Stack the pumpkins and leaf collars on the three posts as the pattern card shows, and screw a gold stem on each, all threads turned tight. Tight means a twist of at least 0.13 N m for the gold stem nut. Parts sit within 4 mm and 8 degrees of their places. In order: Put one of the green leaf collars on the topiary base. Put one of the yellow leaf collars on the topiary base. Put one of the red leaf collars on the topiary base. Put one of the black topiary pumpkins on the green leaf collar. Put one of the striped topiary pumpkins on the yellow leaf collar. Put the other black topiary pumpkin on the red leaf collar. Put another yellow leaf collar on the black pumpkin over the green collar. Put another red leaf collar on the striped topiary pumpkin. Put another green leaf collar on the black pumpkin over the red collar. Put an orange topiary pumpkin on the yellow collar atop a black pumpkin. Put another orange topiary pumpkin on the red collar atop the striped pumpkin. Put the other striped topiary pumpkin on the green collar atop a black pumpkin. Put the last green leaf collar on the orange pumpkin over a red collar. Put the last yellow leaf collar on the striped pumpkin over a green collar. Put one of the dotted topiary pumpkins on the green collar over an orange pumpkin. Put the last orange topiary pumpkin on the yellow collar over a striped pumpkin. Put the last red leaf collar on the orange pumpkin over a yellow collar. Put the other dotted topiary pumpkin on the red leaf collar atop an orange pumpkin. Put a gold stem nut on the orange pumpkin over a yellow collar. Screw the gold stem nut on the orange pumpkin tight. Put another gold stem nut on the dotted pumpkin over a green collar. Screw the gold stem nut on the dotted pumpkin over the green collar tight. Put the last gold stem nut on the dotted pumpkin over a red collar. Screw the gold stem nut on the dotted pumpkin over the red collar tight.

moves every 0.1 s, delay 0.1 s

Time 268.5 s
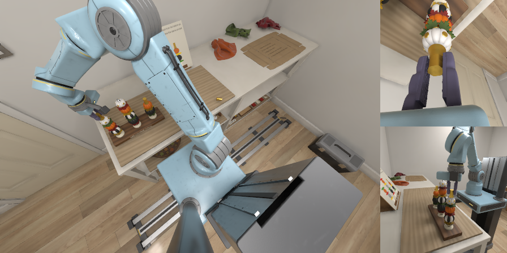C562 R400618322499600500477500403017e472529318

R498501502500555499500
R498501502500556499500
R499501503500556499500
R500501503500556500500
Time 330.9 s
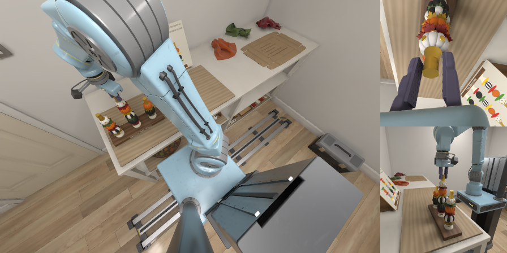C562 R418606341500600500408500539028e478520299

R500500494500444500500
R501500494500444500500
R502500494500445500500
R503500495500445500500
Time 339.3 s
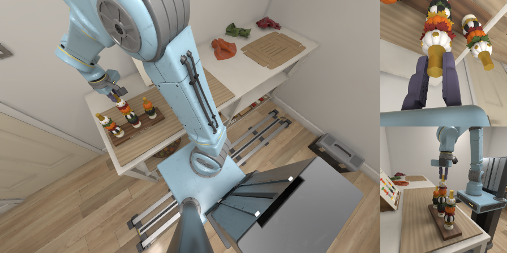C562 R420606338500600500461500408018e485519305

R497500503500555500500
R498500503500555500500e491501491
R498500504500554500500
R499500504500554500500
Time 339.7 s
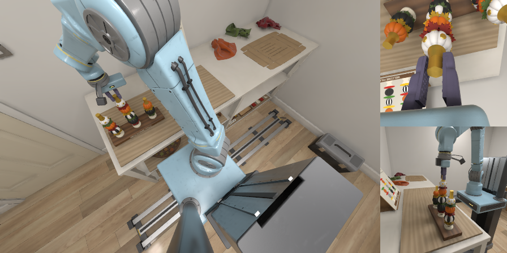C562 R419606339500600500410500456018e482519302

R499500504500554500500
R500500504500554500500
R501500503500554500500
R501500503500555500500
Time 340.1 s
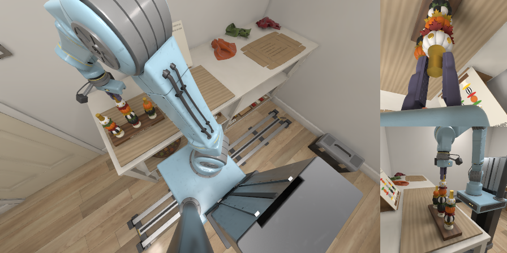C562 R419606341500600500410500545018e479520298

R502500503500556500500
R502500502500558500500
R502500501500557500500
R503500500500556500500
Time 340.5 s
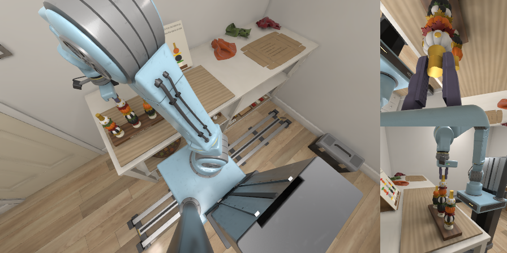C562 R421606342500600500474500597018e476521295

R503500500500557500500
R502500499500544501500
R500500499501521501500
hold
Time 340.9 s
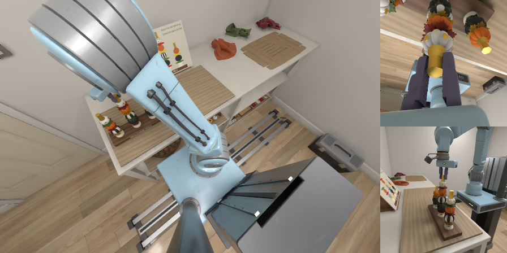C562 R422606342500600500533500594018e475521291

R498500500500500500500
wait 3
R500500500500500500500
hold
hold
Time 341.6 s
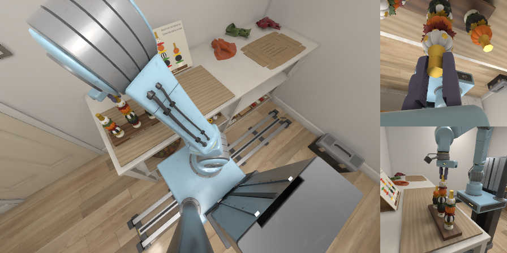C562 R422606342500600500535500594018e475521291

hold
R500500500500500500500
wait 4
R499500501500498500510
R498500501500492500500
R496500503500474500500
R496500504500455500500
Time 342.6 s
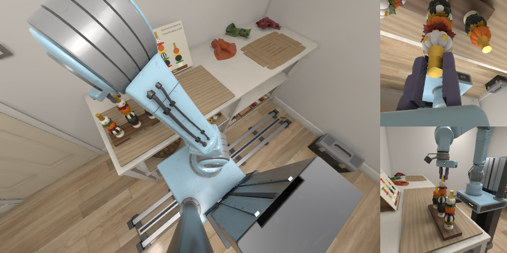C562 R422606342500600500526500597028e475521292

R496500503500447500500
R494500500500445500500
R494500497499445500500
R495500496499444500500
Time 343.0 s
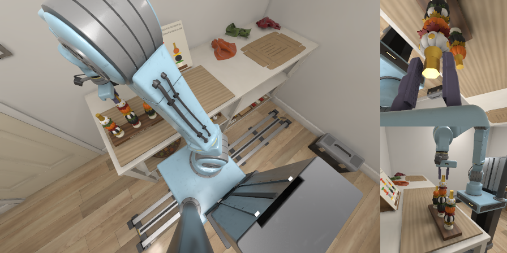C562 R420606343500600500459500591028e477521296

R496500496500445500500
R497500494500446500500
R498500494500445500500
R500500494500445500500
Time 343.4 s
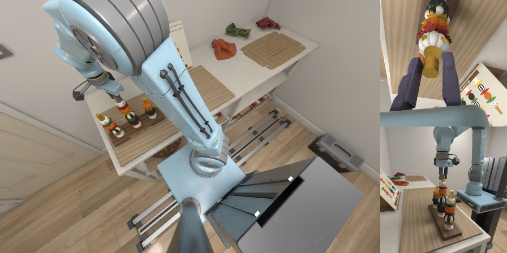C562 R418606341500600500405500531028e479520300

R501500494500445500500
R502500494500444500500
R503500495500445500500
R505500498500446500500
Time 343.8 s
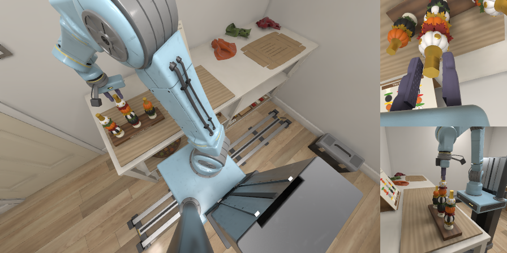C562 R418606338500600500413500451028e482519303

R506500500500455500482
R504500501500476500500
R501500501500501500500
R500500502500524500500
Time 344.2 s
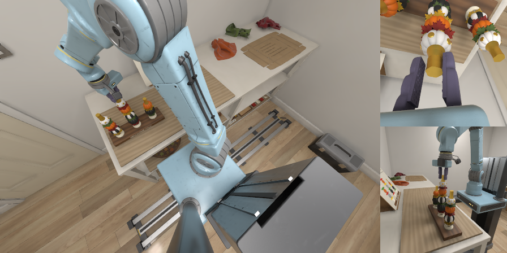C562 R420606338500600500458500409020e485519305

R499500503500540500500
R499500503500546499500
R499500503500547499500
R499500503500547500500
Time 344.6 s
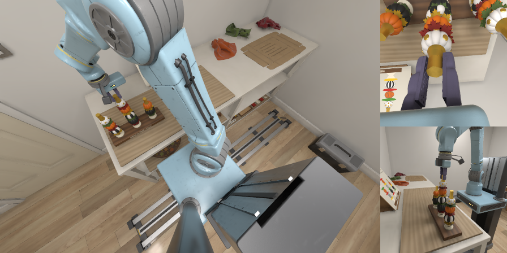C562 R419606339500600500416500446018e483519303

R500500503500547500500
R500501503500546500500e493502492
R500502503500546500500
R500502503500543500500
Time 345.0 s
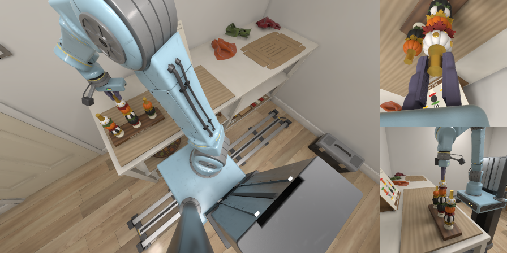C562 R419606340500600500401500512017e480520300

R500502503500540500500
R501502502500533500500
R500502501500526500500
R500502501500519500500
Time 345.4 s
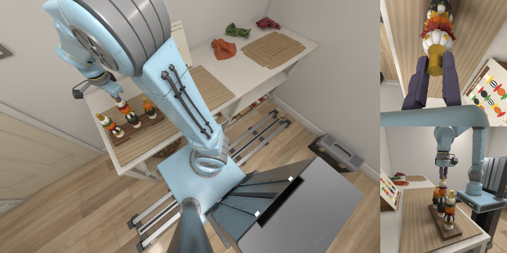C562 R419606341500600500418500557017e479520299

R500502501500512500500
hold
hold
R500502501500509500500
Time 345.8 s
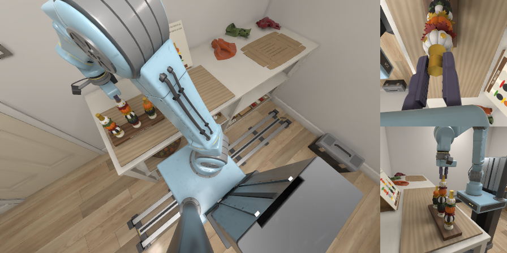C562 R420606341500600500430500571017e479520298

R500502501500516500500
R500502501500516500500
R500502501500513500500
R500502501500510500500
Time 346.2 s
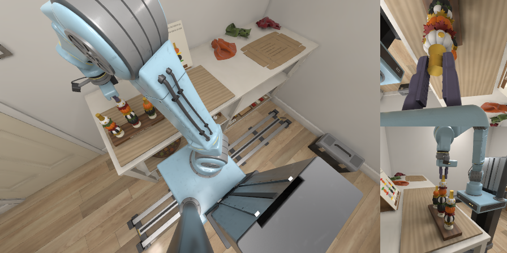C562 R420606342500600500443500582017e478520297

R500502501500508500500
hold
hold
R500500500500500500500
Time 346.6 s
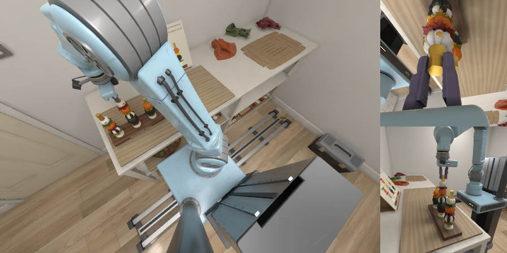C562 R420606342500600500452500588017e478520297

hold
hold
hold
R500500500500500500510
hold
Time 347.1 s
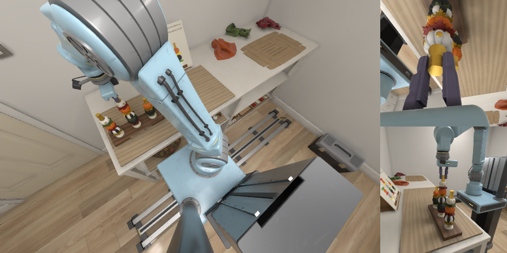C562 R420606342500600500452500588017e478520297

hold
R500500500
hold
R499501502
R497502503
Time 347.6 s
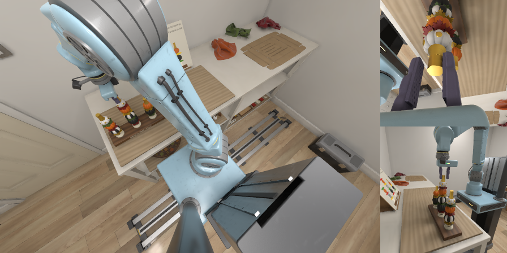C562 R420606342500600500452500588027e478520297

R497497503500501500500
R499489501
R501482500
R501479500
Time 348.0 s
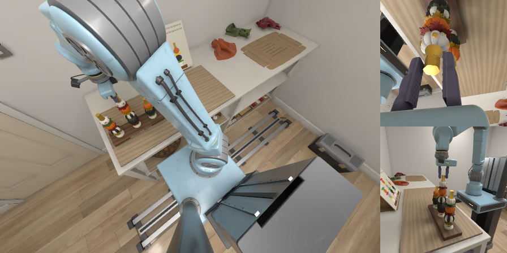C562 R420603343500600500453500588027e479520297

R500478501
R501478501
R512483506500503500500
R527488513500508500509
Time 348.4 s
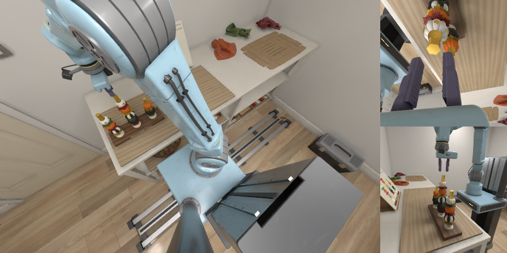C562 R420594343500600500454500589027e483518296

R538492519500511500500
R544495521500512500521
R546497522500513500500
R547497523500514500500
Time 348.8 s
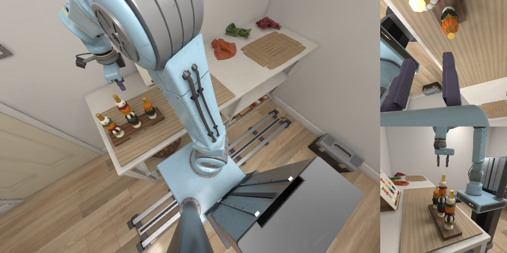C562 R434591350500600500466500594042e491515297

R546496522500513499500
R546496522500513499500
R544496521500513500500
R539497518500511500500
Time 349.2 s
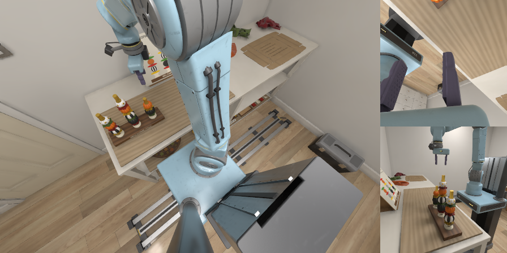C562 R457589361500600500489500599050e502513298

R531498514500509500500
R523498511500507500500
R513499507
R504500503500501499500
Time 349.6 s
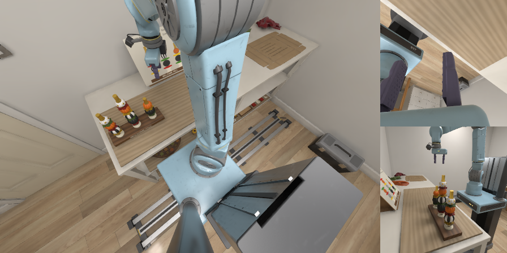C562 R468588367499600500500500600050e505512299

R500500500
hold
hold
hold
